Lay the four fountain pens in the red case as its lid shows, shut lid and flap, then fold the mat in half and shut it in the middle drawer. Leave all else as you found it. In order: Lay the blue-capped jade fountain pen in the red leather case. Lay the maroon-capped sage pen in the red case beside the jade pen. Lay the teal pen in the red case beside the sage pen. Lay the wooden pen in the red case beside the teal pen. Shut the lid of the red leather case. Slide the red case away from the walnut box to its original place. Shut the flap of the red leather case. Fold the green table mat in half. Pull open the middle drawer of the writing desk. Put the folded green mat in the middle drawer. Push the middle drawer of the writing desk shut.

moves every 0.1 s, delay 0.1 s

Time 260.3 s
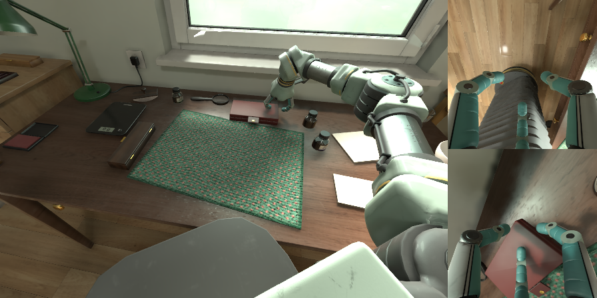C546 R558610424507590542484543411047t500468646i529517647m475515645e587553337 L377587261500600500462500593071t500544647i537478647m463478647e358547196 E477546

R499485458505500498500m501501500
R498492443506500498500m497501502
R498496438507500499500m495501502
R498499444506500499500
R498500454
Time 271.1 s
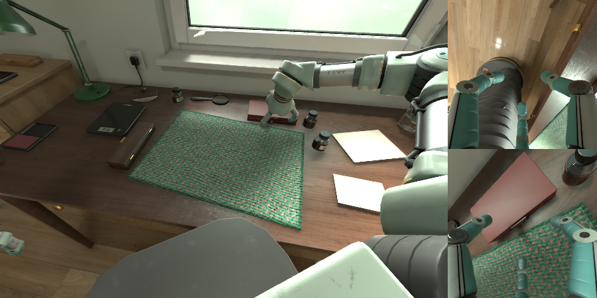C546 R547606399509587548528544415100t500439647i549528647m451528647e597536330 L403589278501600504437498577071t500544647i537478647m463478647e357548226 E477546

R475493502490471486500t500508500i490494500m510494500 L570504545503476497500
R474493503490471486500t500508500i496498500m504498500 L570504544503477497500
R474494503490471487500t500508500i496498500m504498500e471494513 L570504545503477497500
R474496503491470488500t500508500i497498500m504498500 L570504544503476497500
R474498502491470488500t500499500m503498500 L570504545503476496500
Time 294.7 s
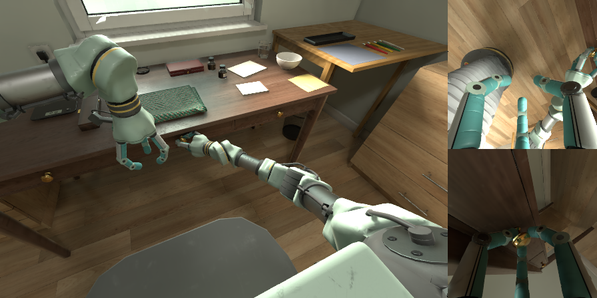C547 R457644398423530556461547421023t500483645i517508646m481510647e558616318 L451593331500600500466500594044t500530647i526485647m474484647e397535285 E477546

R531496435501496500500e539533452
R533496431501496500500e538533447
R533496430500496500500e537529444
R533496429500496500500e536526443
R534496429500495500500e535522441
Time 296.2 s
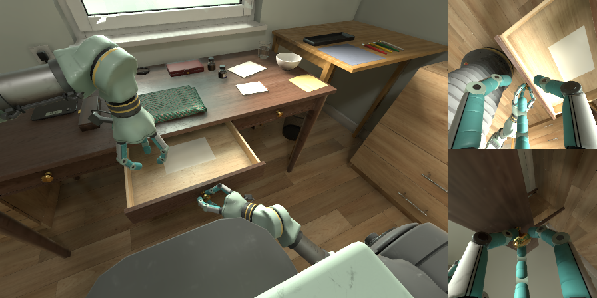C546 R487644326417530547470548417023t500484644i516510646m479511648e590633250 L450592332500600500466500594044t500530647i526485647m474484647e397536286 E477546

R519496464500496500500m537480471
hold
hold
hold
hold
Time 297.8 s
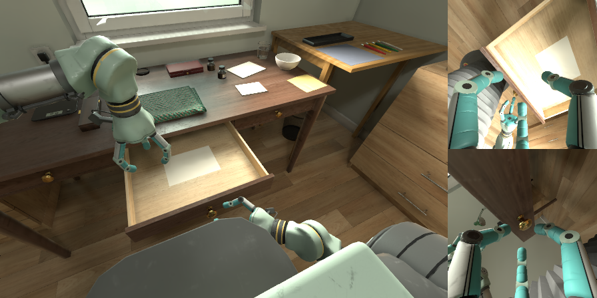C546 R503635312411529534484549414062t500461646i533519647m464520647e617612258 L449593334499600502466498594073t500545647i539478647m462478647e396536287 E477546

R513473503502485502500e532440566 L490503511505499502500
R511476505502487501500e519459542 L489502511505499502500
R510469513504485500500e509474529 L486504515507499502500
R509458524507482499500e502481529 L481505522509499503500
R504452536511483496500 L478507527511499504500
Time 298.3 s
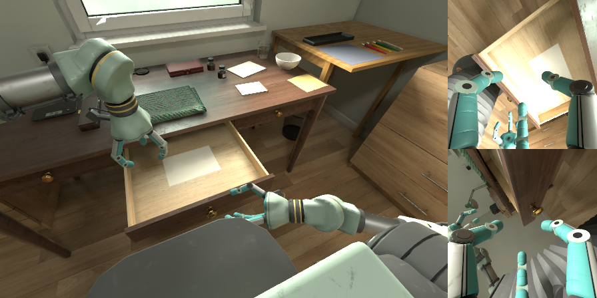C546 R508624314405528515502552414074t500455646i538522646m461522647e626595275 L444594339496600509465491593074t500545647i539477647m461478647e395537286 E477546

R498454546513488491500 L477508528511499505500
R492461552515493486500 L478508528511500505500
R489467554515497482500 L478507526510500504500
R488470555515500481500 L479506526510500504500
R486473558514502480500 L478506526510499504500
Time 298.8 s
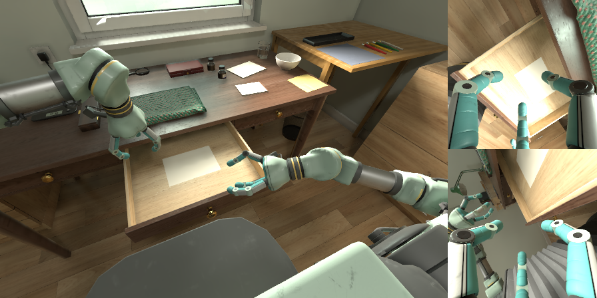C546 R507609332409541507523563426074t500455646i538522646m461522647e621585297 L436598351491597522466476591074t500545647i539477647m461478647e393540286 E477546

R482476562513504480500 L478507527511499504500
R477481566511506480500 L476508529512499505500
R471487569509510480500 L475509531513499505500
R467493571508513480500 L473509532513499505500
R464498571507516481500 L473508533513499505500
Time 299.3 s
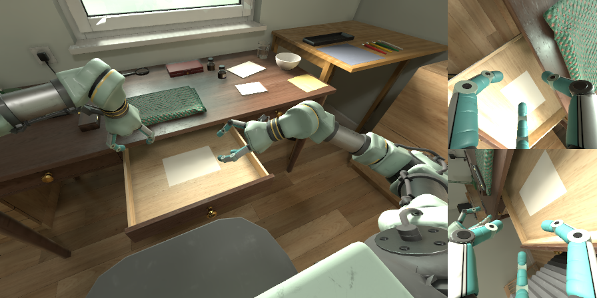C546 R499604358424562520536566434074t500455646i538522646m461522647e602586319 L427601363484592536467461586074t500545647i539477647m461478647e393544286 E477546

R463501571507517483500 L473509533513499505500
R462502570508518484500 L473509533513499505500
R462503570509519485500 L474509533513499505500
R462504570509519485500 L474509532513499505500
R462505569510519486500e426479529 L475508530513500505500
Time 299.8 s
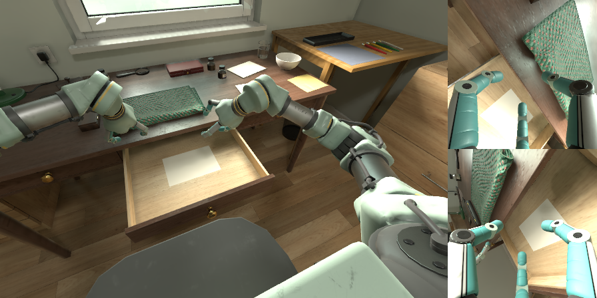C546 R486605387446574541535564431074t500455646i538522646m461522647e576582335 L416605377478583551469445577074t500545647i539477647m461478647e394551286 E477546

R462505568511519487500e427471525 L478507527512500504500
R466504561511517489500e432467520 L482506522510500503500
R473502549509514491500e442469514 L486503516507500502500
R482501534507510494500e458476508 L491502510505499502500
R490500520e473486504 L495500506
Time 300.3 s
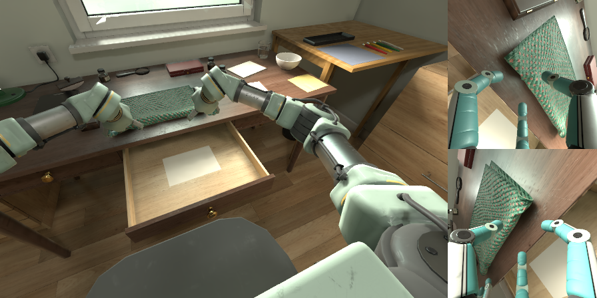C546 R474607412470575559530567432074t500455646i538522646m461522647e552571343 L409608387475575561471434569074t500545647i539477647m461478647e395556287 E477546

Re485493502
R498499503
hold
hold
R500499499
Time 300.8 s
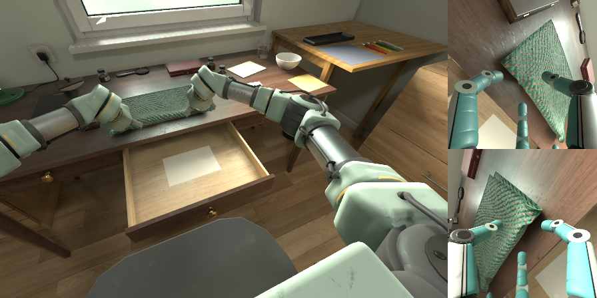C546 R472608416473573562529568432074t500455646i538522646m461522647e549568344 L408608389473573563471432567074t500545647i539477647m461478647e395557287 E477546

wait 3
R498505505e491500500 L498505504
R495512511e484500500 L496512511
R492519518501499500500e477503499 L494519517
R491522521 L493522520500499500500
R492521520 L493520518
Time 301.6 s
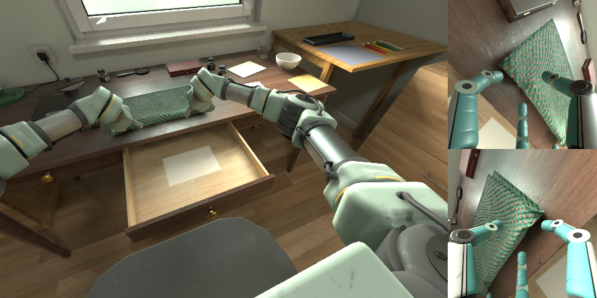C546 R471612420473573562529568433074t500455646i538522646m461522647e545569344 L407612392473573562471432568074t500545647i539477647m461478647e400561290 E477546

R493517515 L494517515
R496510509 L496510509
R498504504 L498505503
hold
Ri501500501m500501500
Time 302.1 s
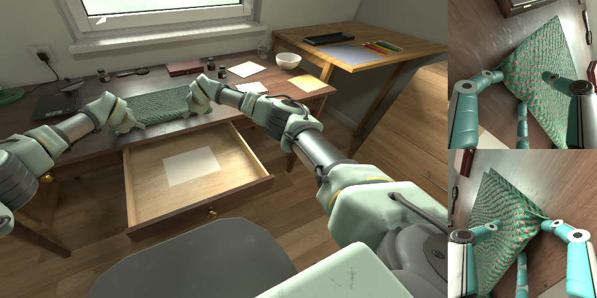C546 R468618425473573563529568433073t500455646i538522646m461522647e539571343 L405617398473573562471432567073t500545647i539479646m461478647e405564292 E477546

Lm500499500
hold
Ri501501500
Rt500505500i495498500m505498500 Lt500495500i495501500m505502500
hold
Ri495498500 Lt500495500i495501500
Rt500504500i495498500m505498500 Lt500495500i496501500m504502500
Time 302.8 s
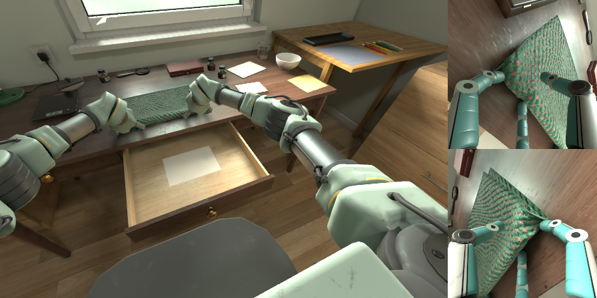C546 R468618425473573563529568433065t500459646i536519647m464520647e539571343 L405618398473573562471432567065t500541647i536481646m465480647e405564292 E477546

Rt500504500i495498500m505498500 Lt500495500i496501500m504502500
Rt500504500i495498500 Lt500495500i496501500m504502500
Rt500504500i495498500m504498500 Lt500495500i496501501m504502500
Rt500504500i495498500m504498500 Lt500495500i496501500m504502500
Rt500504500i495497500m504498500 Lt500495500i496502500m504502500
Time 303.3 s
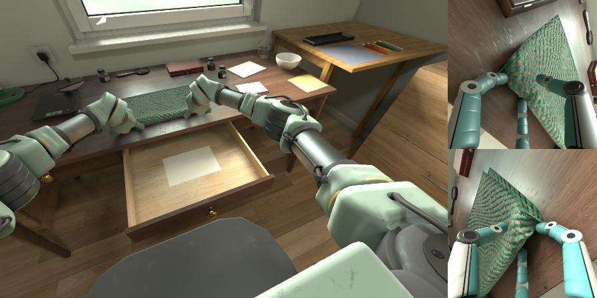C546 R468618425473573563529568433053t500465646i529517647m470517647e539571343 L405618397473573562471432567053t500533647i531483647m470482647e405564292 E477546

Rt500504500i495497500m504498500 Lt500495500i495502500m504503500
Rt500504500i495497500m504498500 Lt500495500i496502500m504503500
Rt500504500i495497500m504497500 Lt500495500i496502500m504503500
Rt500504500i495497500m504497500 Lt500495500i496502500m505502500
Rt500504501i495497500m504497500 Lt500495500i496502500m505502500
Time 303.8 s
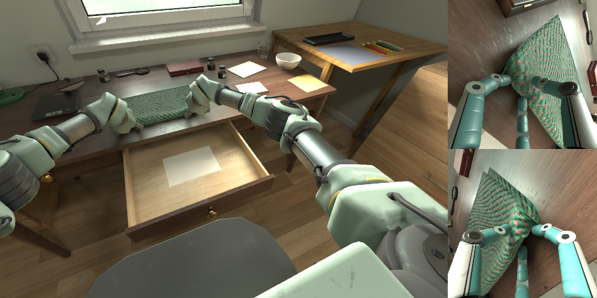C546 R468618425473573563529568433039t500471646i522513647m476514647e539571343 L405618397473573562471432567039t500525647i526485647m475486647e405564292 E477546

Rt500504501i495497500m504498500 Lt500495500i496502500m505502500
Rt500505500i495497500m504498500 Lt500495500i496502500m505503500
Rt500506500i495497500m505498500 Lt500495500i496503500m505503500
Rt500506500i495497500m504498500 Lt500495500i496503500m505503500
Rt500506500i494497500m504497500 Lt500495500i495503500m505503500
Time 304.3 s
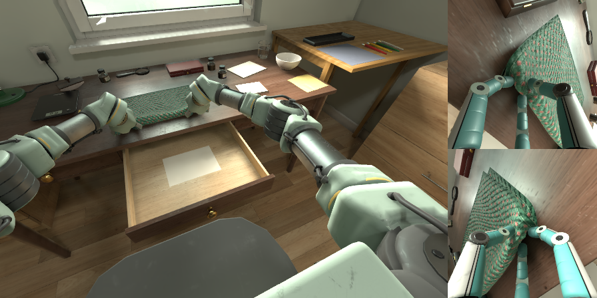C546 R468618425473573563529568433024t500479647i516509647m482511647e539571343 L405618397473573562471432567025t500518647i521488647m482489647e405564292 E477546

Rt500506500i494497500m504497500 Lt500495500i495502500m505503500
Rt500506499i494496499m505497500 Lt500494500i495503500m505503500
Rt500506499i494496499m505497500 Lt500494499i495503499m506504499
Rt500506500i494496499m505497500 Lt500494499i494503499m506504499
Rt500506500i494496500m505497500 Lt500494499i494503499m507504498
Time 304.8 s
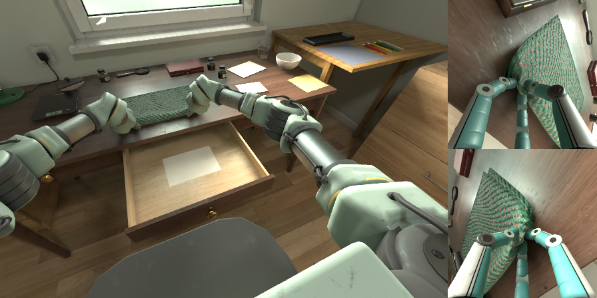C546 R468618425473573563529568433009t500486647i508506648m488507647e539571343 L405618397473573562471432567013t500511647i515491647m487492648e405564292 E477546

Rt500507499i494496499m505497499 Lt500494500i495503500m507504499
Ri493494498m506497499 Lt500497499i495504499m503502498
Rt500503498i497496497m507496499 Lt500499499i493504499
Li492505498
Rt500507497i492494495m506497496
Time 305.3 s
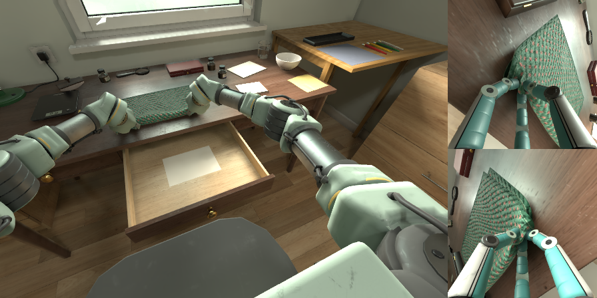C546 R468618425473573563529568433005t500487648i507505649m491505649e539571343 L405618397473573562471432567009t500510648i512493648m488492648e405564292 E477546

Rt500519491i478486485m519489486 Li492505498
Rt500529483i466479472m530482473 Lt500489494i487508492m512508493
Rt500532477i463476463m535480466 Lt500478487i474515480m525515482
Ri466476464 Lt500469478i465521465m535520469
Rt500531478 Lt500469478i464522465m535521468
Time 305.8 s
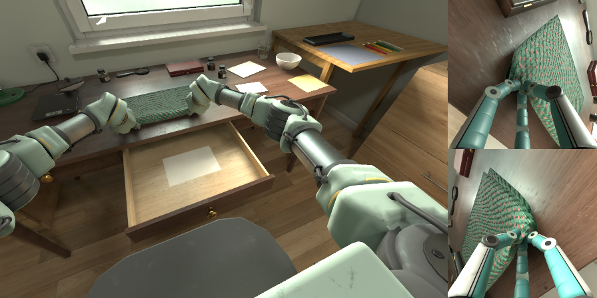C546 R468618425473573563529568433000t500490647i502506647m493504647e539571343 L405618397473573562471432567005t500509647i508494648m490493647e405564292 E477546

R503497496 L503498496i465522466
R511495489 L511495490m534521470
R521492480 L520492482
R529490471500501499500 L529489473500501499500e484486492
R534489465499501499500 L534488467e484482493
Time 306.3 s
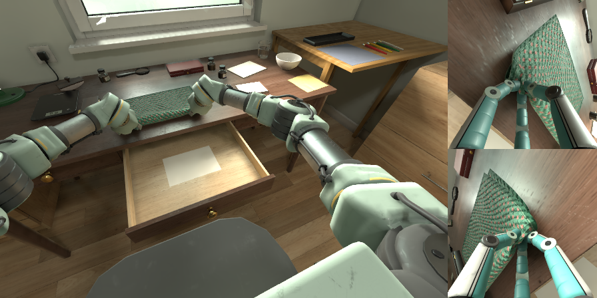C546 R473616421473573563529569433001t500490647i502506647m493504647e548571343 L410616394473573562471432567004t500509647i508494648m490493646e402562290 E477546

R536490461498501499500 L535490462499501499500
R536491458497501499500 L535492459497501499500
R535493455496500499500 L534494456496501498500
R533495452495500498500 L533495453495500498500
R532497450494500497500 L532497451494500497500
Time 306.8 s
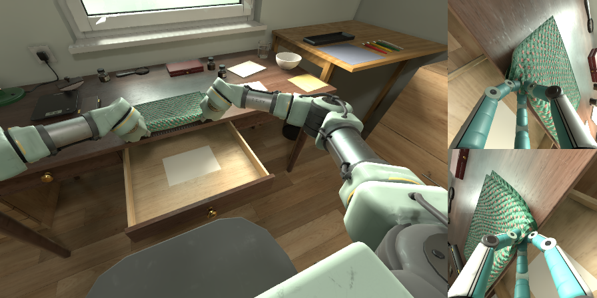C546 R487613405475575561530566431001t500490647i502506647m493504647e567569342 L423613378475575561471434570004t500509647i508494648m490493646e395555287 E477546

R531498448493500497500 L531498449493500497500
R531498448493500497500 L529499448492500497500
R529499449493500497500 L529499449492500497500
R526499452493500497500 L526500451493500497500
R523500455494500497500 L523500455494500498500
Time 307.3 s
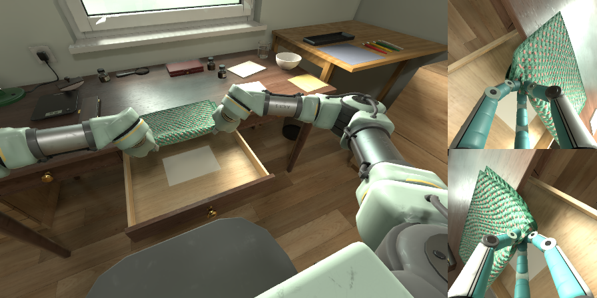C546 R498613385477581554532558425001t500490647i502506647m493504647e580566338 L435613359478582553468442575004t500509647i508494648m490493646e393551286 E477546

R519501459494500497500 L518501458495500498500
R516503462494500497500 L516503462495500498500
R514509466494500497500 L514509466494500497500
R512516470493500497500 L512516470492500497500
R511523474491500496500 L510523474491500496500
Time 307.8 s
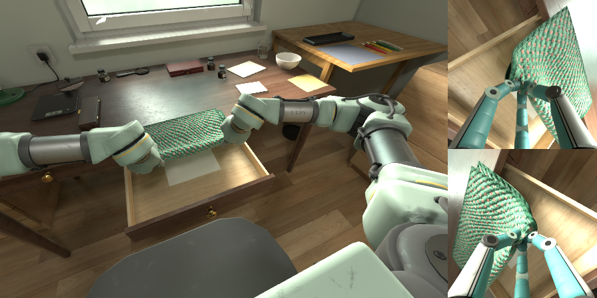C546 R505616371481586547534551421001t500490647i502506647m492504647e586565336 L441616344480586547467449579004t500509647i508494648m490493646e392550285 E477546

R509528478490500496500 L509528478490500496500
R508530480490500496500 L508530480490500495500m534521469
R507531481490500496500 L507531481490500495500
R507530482490500496500e497509499 L507530481490500495500
R507529482489500495500 L507530481490500496500
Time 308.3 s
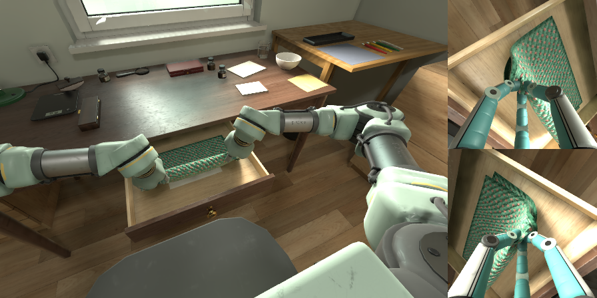C546 R509629363485592535536538415001t500490647i502506647m492504647e587570334 L445628336486593535464462585004t500509647i508494648m490493646e392558285 E477546

R507528483489500495500 L507529482489500495500
R506528483489500495500 L507528483489500495500
R506526484489500495500 L506526485489500495500t500470479
R505521486491500496500 L505521487491500496500
R504514490 L503514491494500497500
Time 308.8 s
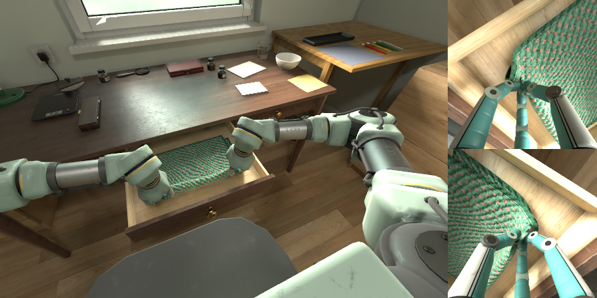C546 R511640356491597521538523410001t500490647i502506647m492504647e586573334 L447640329491597521462477590004t500508647i508494648m490493646e392567284 E477546

hold
hold
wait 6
Rt500530479i468477466m533481468 Lt500472481i466521468m533520471
Rt500517488i481485481m521488482 Lt500484489i479514481m521514483
Rt500497496i505499495m499501495 Lt500505497i501502495m500502496
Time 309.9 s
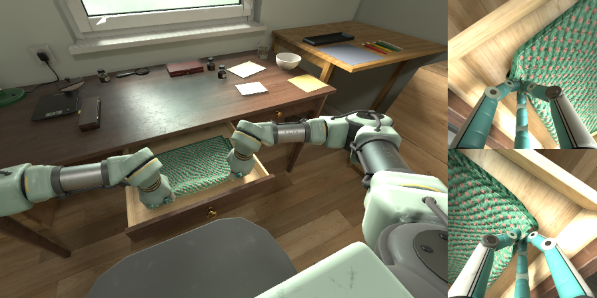C546 R512642355492598519538520410001t500490647i502506647m492504647e585574334 L448642328493598518462480590004t500509646i508494648m490493646e392568284 E477546

Rt500485499i519507499m486508499 Lt500516500i514494499m488495500
Rt500484501i522508501m484510501 Lt500518501i515492500m486493501
Rt500486502i520508503 Lt500514502i515492502m487493502
Rt500496500i508503501m494504501 Lt500505501i506497501m495497501
Ri501500500 Lt500499500i501499500
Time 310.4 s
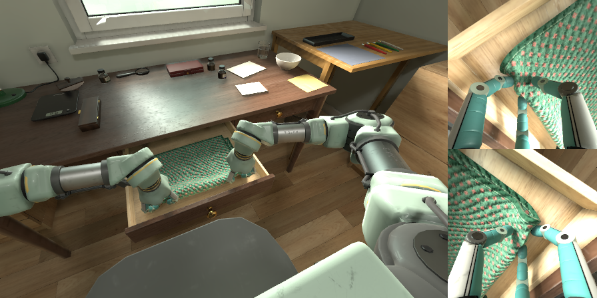C546 R512642355492598519538520410039t500472647i524514647m477513646e585574334 L448642328493598518462480590038t500528647i523487646m477487646e392568284 E477546

R499495499t500502500i498499500m500499500 L500495500
R500484499 L500485499
R500469497498500499500 L500470499i499501500
R503451492496500498500 L499452499
R503441482492500496500 L497438497499500500500
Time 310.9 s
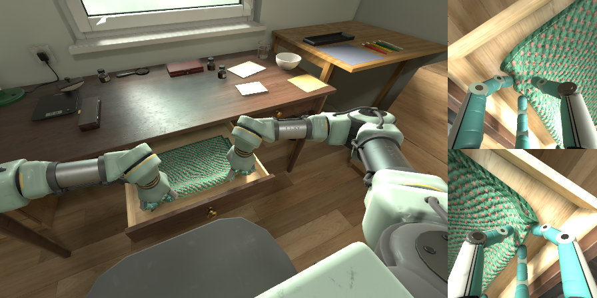C546 R512635354493598517538519410036t500474647i522513646m477513646e586570335 L448635328493598518462480590036t500526647i522487646m477487647e392563284 E477546

R500441465488500495500 L491429493498500500500
R494452448485500494500 L481428485
R486472433484500493500 L466438473498500499500
R481490425485500493500 L453451462498500499500
R477503422486500493500 L444463455497500499500
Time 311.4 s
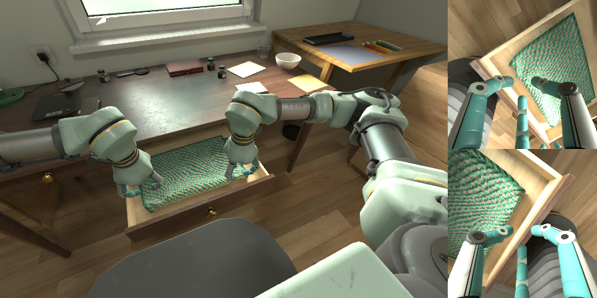C546 R509619335500600500539500408036t500474647i522513646m477513646e579562339 L439610322493598517462482591035t500526647i522487646m477487647e383546277 E477546

R478508425487500494500 L443471455497500499500
R481508437489500495500 L452477462
R486506452491500496500 L464483471
R492503471 L479490482
hold
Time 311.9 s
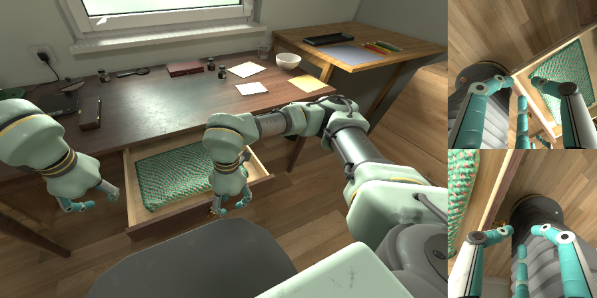C546 R503622312507599486538484409036t500474647i522513646m477513646e565569342 L422601309494599514462485591035t500526647i522487646m477487647e369541258 E477546

hold
hold
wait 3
R501500500 L501498500
hold
hold
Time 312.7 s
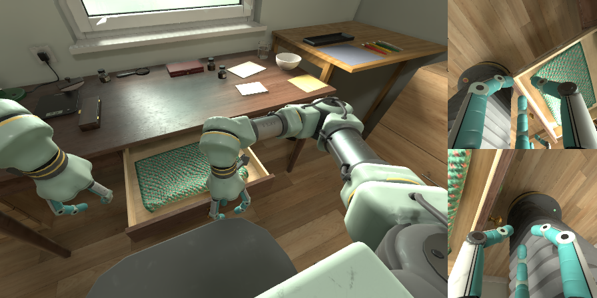C546 R503622311507599485538483409036t500474647i522513646m477513646e564570342 L421601308494599514462485591035t500526647i522487646m477487647e369541257 E477546

L501499499
L501499499
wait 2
R496511496501500501500t500506500i495497500m505498500
R491525493502500501500t500512500i490494500m510495500
R486540489503500501500m510495500
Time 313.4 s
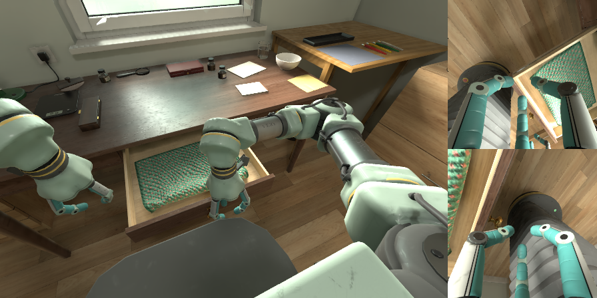C546 R502625310507599486538484409026t500480647i518510647m481511646e564572342 L421601308494599514462485591035t500526647i522487646m477487647e369541258 E477546

R482548490504500502500t500507497i491495496m509495496
R479547499505500505500t500502500i497499500m502499500
R476541513505500508500t500506498i493496497m507496497
R475527532505501511500t500514494i484491491m516491491
R475515547504501514500t500499500i499499500m501500500
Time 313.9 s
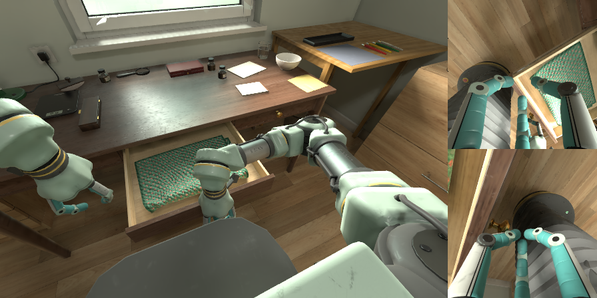C546 R494641311500600491539491408000t500497642i507506644m492506644e560582340 L421601308494599514462485591035t500526647i522487646m477487647e369541258 E477546

R472511562504501516500t500487506i505501503m496501503
R469509572502500515500t500482507
R470509574501500515500t500478509i502499501
R471508573501501515500t500473511
R472508571502501516500t500468513
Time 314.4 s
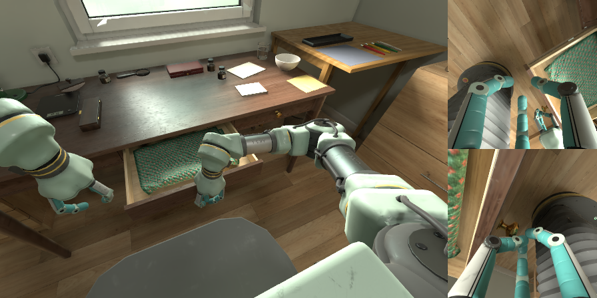C546 R483642335479598497539505408005t500504637i512507647m488507647e565584339 L421601309494599514462485591035t500526647i522487646m477487647e368541259 E477546

R473507570504502518500t500464514
R473507570508502521500t500460515
R474507571512503524500t500457515
R474507571517503529500t500458513
R475507570522504533500t500461510
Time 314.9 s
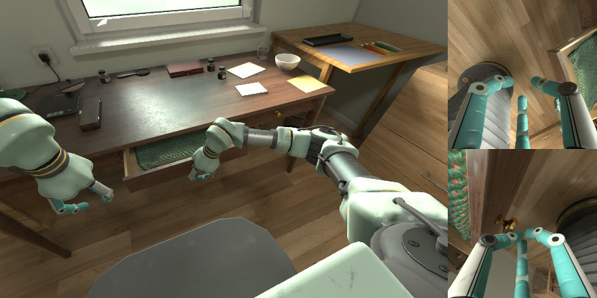C546 R472643359452587509533527409011t500487646i512507647m488507647e568591336 L421601309494599514462485591035t500526647i522487646m477487647e368541259 E477546

R476505569526505537500t500467507
R478501567527507538500t500474505
R480498564525506534500t500477504
R482495561521506527500t500478505
R484492556515505518500t500477505
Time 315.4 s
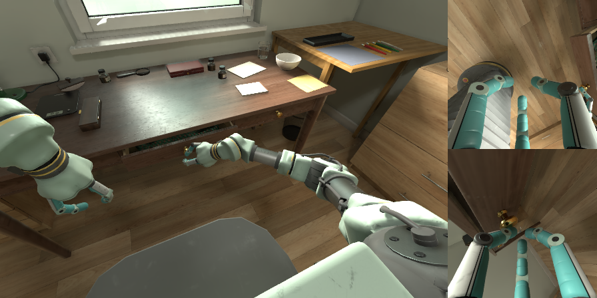C546 R462645381421551533508563422014t500482647i512507647m488507647e569607324 L421601308494599514462485591035t500526647i522487646m477487647e369541258 E477546

R486490551t500477506e471492513
R489489546t500476506e470485517 Le501497500
R490490540t500476506e471485516
R494490531
Rt500476506
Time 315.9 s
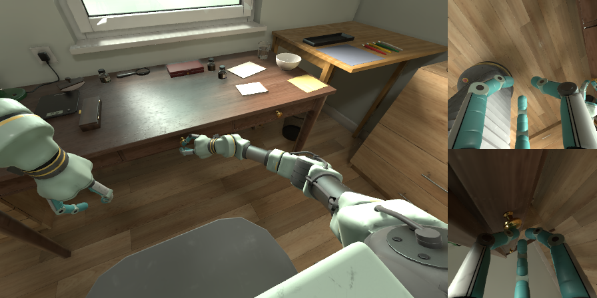C546 R457645395418542538501568427011t500486646i512507647m488507647e559605328 L421601308494599514462485591035t500526647i522487646m477487647e369540258 E477546

Rt500476506
hold
hold
hold
R509493502t500468508i504502500m496502500
